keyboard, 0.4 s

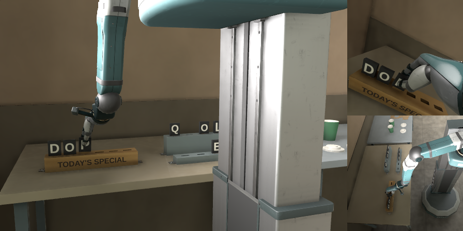R -312 256 1149, -37 91 18, -22 -28 94, 5, tips 15 33 124, 22 53 126, 4 54 125. Base. Camera 1153, 0 14 99, 100 0 0

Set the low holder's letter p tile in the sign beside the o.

> a3 f5 w3 k4 l2 x5
